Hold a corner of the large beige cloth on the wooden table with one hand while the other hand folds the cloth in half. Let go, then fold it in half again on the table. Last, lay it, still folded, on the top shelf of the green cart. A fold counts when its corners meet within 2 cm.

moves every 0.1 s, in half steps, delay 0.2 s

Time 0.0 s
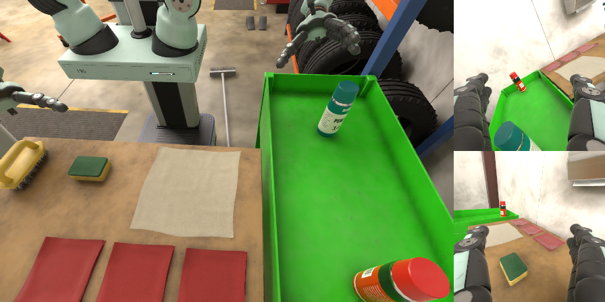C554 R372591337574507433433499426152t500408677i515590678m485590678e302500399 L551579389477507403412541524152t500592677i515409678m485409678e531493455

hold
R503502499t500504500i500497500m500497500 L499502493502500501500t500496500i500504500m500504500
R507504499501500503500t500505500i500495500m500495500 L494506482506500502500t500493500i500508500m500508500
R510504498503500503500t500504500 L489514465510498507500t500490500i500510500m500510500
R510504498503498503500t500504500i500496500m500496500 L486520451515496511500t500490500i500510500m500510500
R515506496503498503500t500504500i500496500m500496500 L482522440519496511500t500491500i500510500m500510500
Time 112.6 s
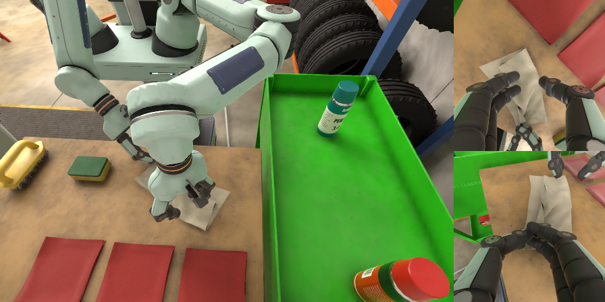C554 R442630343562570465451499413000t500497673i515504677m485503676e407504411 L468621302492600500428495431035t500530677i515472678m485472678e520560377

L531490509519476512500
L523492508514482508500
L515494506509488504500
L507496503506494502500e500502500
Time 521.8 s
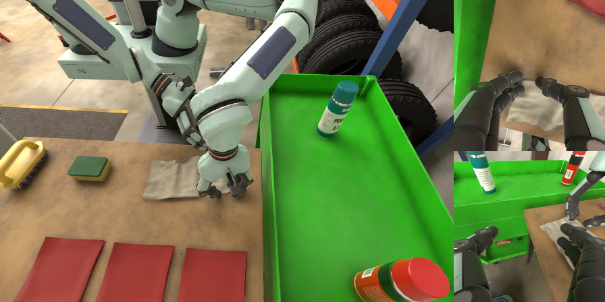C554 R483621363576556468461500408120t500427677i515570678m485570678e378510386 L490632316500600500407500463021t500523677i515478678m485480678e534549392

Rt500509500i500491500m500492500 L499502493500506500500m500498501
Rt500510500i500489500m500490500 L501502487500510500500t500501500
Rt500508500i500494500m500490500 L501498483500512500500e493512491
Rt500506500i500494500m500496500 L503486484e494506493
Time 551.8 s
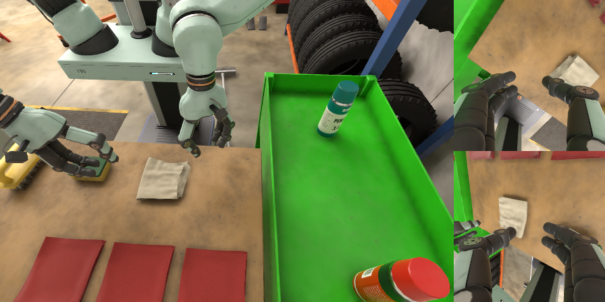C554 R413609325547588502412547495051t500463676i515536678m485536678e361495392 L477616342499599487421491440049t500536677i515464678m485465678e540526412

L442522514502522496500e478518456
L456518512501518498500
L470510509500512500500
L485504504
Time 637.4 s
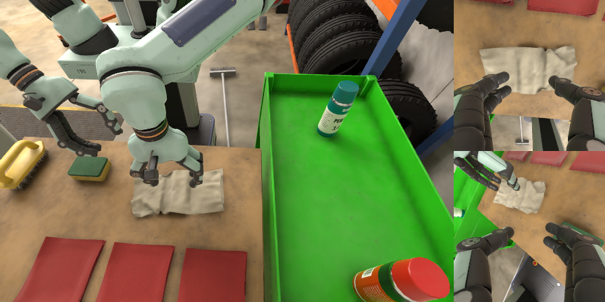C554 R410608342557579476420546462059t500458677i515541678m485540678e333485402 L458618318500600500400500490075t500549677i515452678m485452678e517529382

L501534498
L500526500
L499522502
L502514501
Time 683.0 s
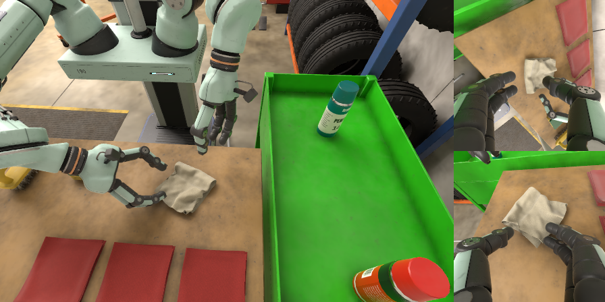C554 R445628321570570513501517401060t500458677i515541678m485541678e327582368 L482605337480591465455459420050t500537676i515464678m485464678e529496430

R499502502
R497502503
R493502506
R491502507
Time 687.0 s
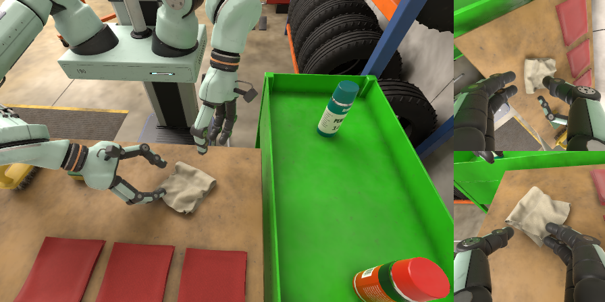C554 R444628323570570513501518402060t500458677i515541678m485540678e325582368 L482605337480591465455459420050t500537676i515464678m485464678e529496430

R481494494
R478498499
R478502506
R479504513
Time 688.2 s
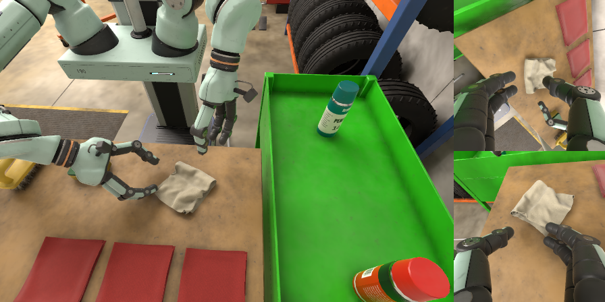C554 R439628326570570513501517402059t500458677i515541678m485540678e318582370 L482605337480591465455459420050t500537676i515464678m485464678e529496430

R515502506
R509502504
Rm500501501
R496500498
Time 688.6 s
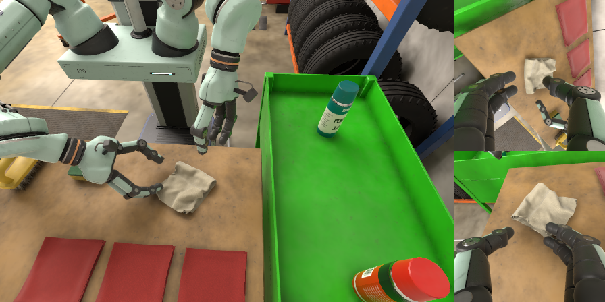C554 R441628327570570513501517402059t500458677i515541678m485540678e320582370 L482605337480591465455459420050t500537676i515464678m485464678e529496430

R488496497
R480492496m500502500
R475488493
R469480491m500500499
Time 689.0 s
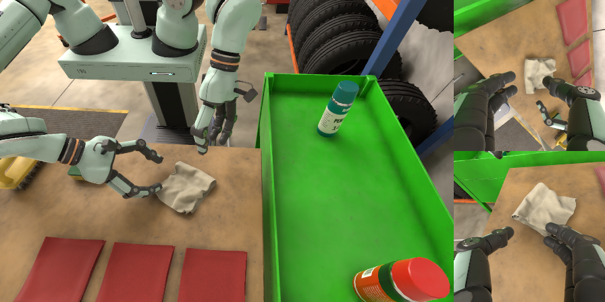C554 R440628327570570513501518402060t500458677i515541678m485540679e320582370 L482606337480591465455459420050t500537676i515464678m485464678e529496430

R468472488
R466468488
R464470487
R471478492
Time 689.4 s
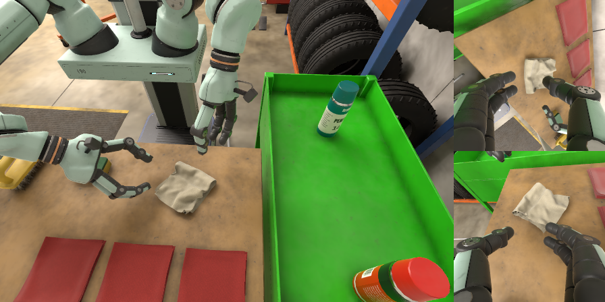C554 R434623325570570513501518402060t500458677i515541678m485541678e316580371 L482605337480591465455459420050t500537676i515464678m485464678e529496430

R481484494
hold
hold
hold
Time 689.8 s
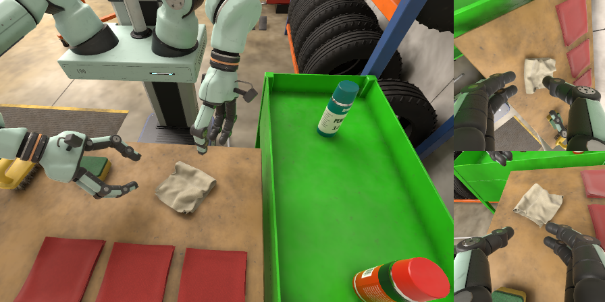C554 R429619324570570513501518402060t500458677i515541678m485541678e312577371 L482605337480591465455459420050t500537676i515464678m485464678e529496430

R508502497
R517506492
R530512487
R541518481
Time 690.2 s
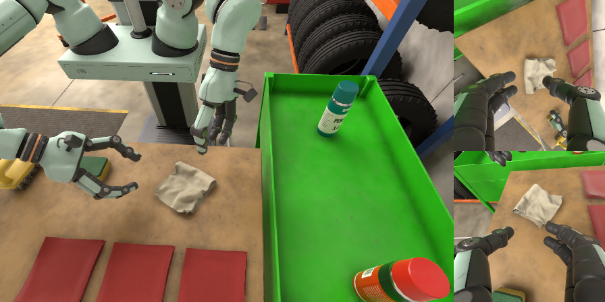C554 R430619323570570514501518402060t500458677i515541678m485541678e313576371 L482605337480591465455459420050t500537676i515464678m485464678e529496430

R546520478
R545520480e550516491
R536518487
R528516495
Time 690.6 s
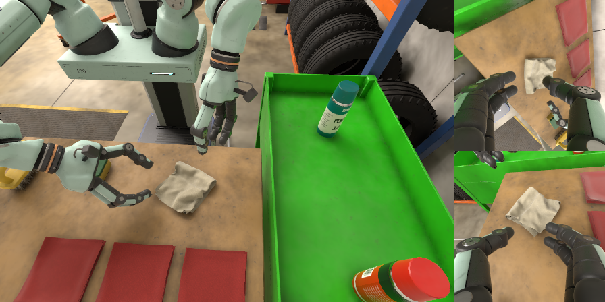C554 R438622319570570514502518402060t500458677i515541678m485541678e322578369 L482605337480591465455459420050t500537676i515464678m485464678e529496430

R522512501
R517512507
R509510510
R505506513
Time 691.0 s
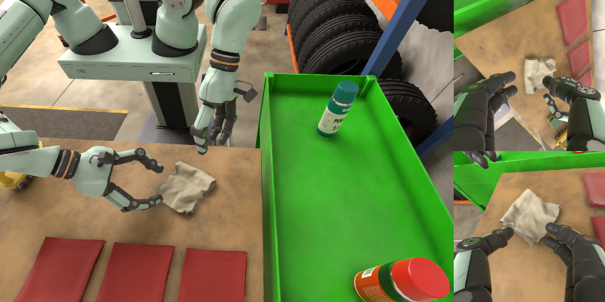C554 R444626318570570514501518402060t500458677i515541678m485541678e329580367 L482605337480591465455459420050t500537676i515464678m485464678e529496430

R503502514
R502500516
R500500515
R502500516
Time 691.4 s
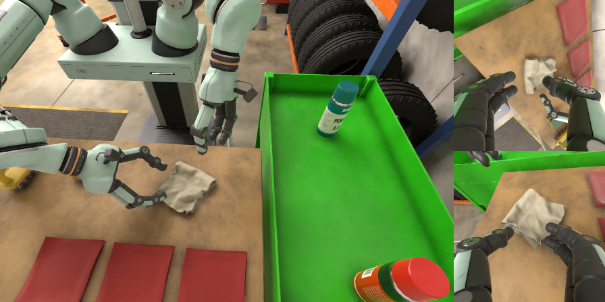C554 R445627321570570514501518402060t500458677i515541678m485541678e328581368 L482605337480591465455459420050t500537676i515464678m485464678e529496430

R500500515
R499500517
R500500515
R502498516
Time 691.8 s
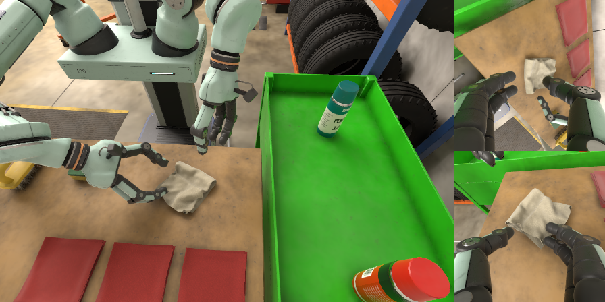C554 R445627324570570513501518402060t500458677i515541678m485541678e326581368 L482605337480591465455459420050t500537676i515464678m485464678e529496430

R502498512
R501498509
hold
hold
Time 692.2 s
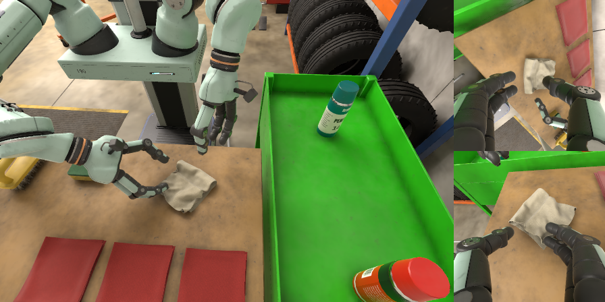C554 R446627327570570513501518402060t500458677i515541678m485541678e324581369 L482605337480591465455459420050t500537676i515464678m485464678e529496430

hold
R498498499
R498492499
R496486500
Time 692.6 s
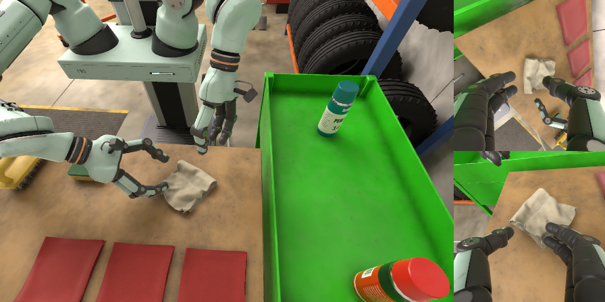C554 R446627327570570513501518402060t500458677i515541678m485541678e324581369 L482605337480591465455459420050t500537676i515464678m485464678e529496430

R494482499
R484480497
R472482494
R458484491
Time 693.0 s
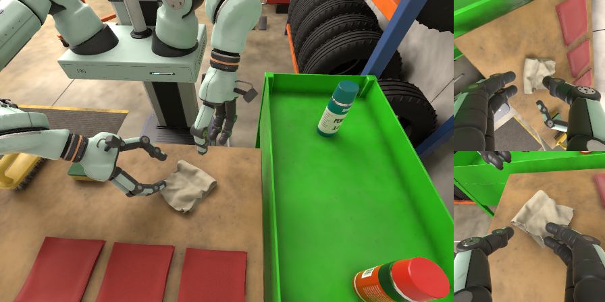C554 R444624327570570513501518402060t500458677i515541678m485541678e323580369 L482605337480591465455459420050t500537676i515464678m485464678e529496430

R451484488
R451484488
R455488489
R464490493
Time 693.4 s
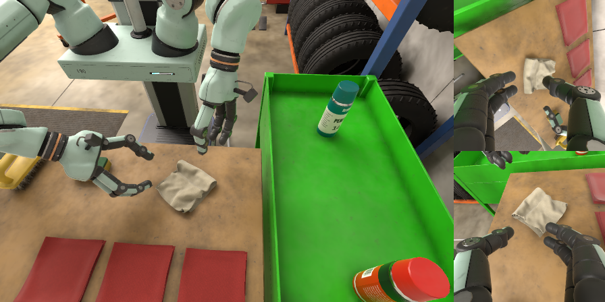C554 R435620325570570513501517402060t500458677i515541678m485541678e317577370 L482605337480591465455459420050t500537676i515464678m485464678e529496430

R475494493
R488496497
hold
hold
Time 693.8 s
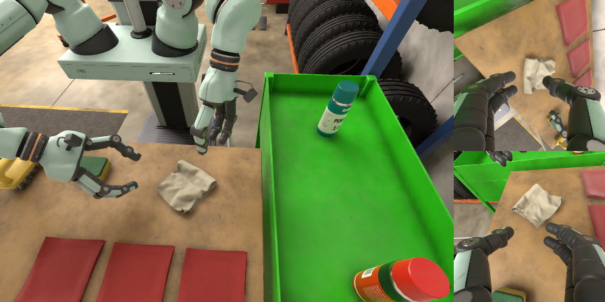C554 R429618323570570513501518402060t500458677i515541678m485541678e312576371 L482605337480591465455459420050t500537676i515464678m485464678e529496430

R506502502500502500500 L493502491497502497500
R512502503499504497500e498516504 L485506478493506495500
R521502507496506494500e496520505 L473510462491510492500
R529504508495510491500 L466514448487512486500
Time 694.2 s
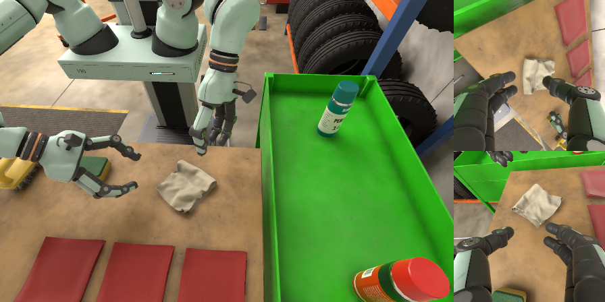C554 R429619324571570513500518402060t500458677i515541678m485541678e312576371 L481606335481591464454459421050t500537676i515464678m485464678e529496429

R533506510493512491500 L458516441484512482500e476512433
R533506510493512491500 L455518437484512482500
R534504512493512491500 L456518435482514481500
R534504512494512489500 L458518436482514481500
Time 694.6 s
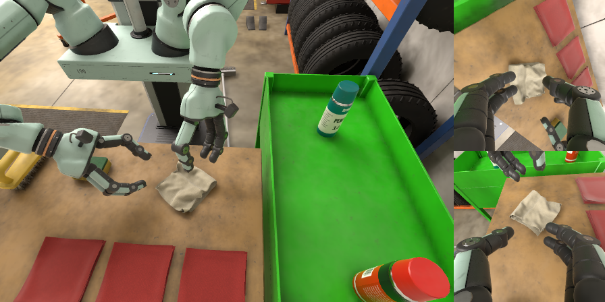C554 R435619325575566505494514401060t500458677i515541678m485541678e311580372 L474609324486589457443457430050t500537676i515464678m485464678e525498418

R534504512494510489500 L457518438482514481500e485540433
R533506510493510491500 L458520441483512484500e488546436
R531506509494508493500 L469526450486510487500e491546446
R525508507496506494500 L479530463491506492500e493544456
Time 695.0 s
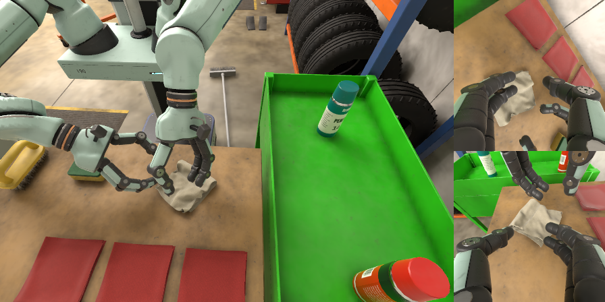C554 R443620327580560496487510401060t500458677i515541678m485541678e310584373 L465613310493585447431458442050t500537676i515464678m485464678e522505403

R522512505 L489534476493502495500e499542467
R520514504 L496538485e501540472
R516514503 L499536491e506534481
R514512504 L500528496e506526487
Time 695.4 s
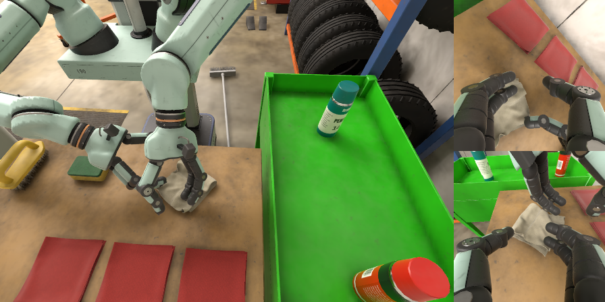C554 R448622328581558492484508402060t500458677i515541678m485541678e312587373 L461619303495582443426459447050t500537676i515464678m485464678e520514394

R510510502 L501522498e504520491
R506508501 L500518500e503516493
R502508501 L500512500e504512495
R501512503 L500508500
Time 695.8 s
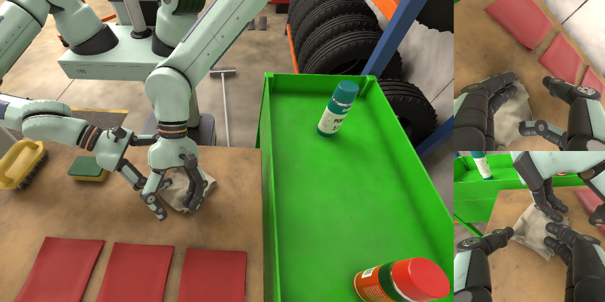C554 R451625329581557492484508402060t500458677i515541678m485541678e314589373 L461626302495582443426458447050t500537676i515464678m485464678e521520390

R500514500
R500516500 Lm500499501
R500512500 Lm500498501
R500506500
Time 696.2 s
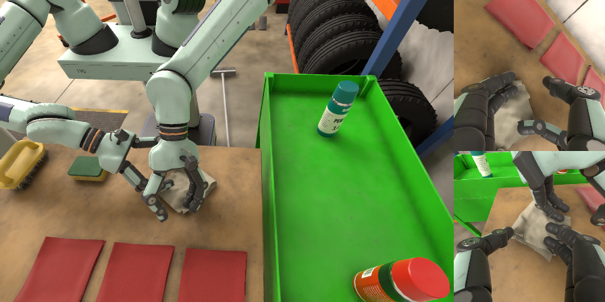C554 R451627329581557492484508402060t500458677i515541678m485541678e315590373 L461627302495582443426459447050t500537676i515464678m485466677e521522390

Lm500497501
hold
R500502500m500500501 Lm500496501
hold
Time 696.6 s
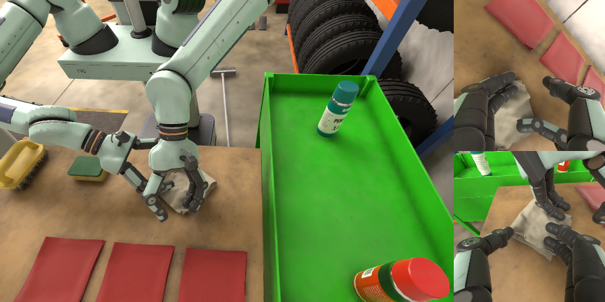C554 R451628329582557492484508402060t500458677i515541678m485541678e315591374 L461627302495582443426459447050t500537676i515464678m485466678e521522390

hold
R497502501
R497502503 Lm500496501
R496502505 Lm500495501
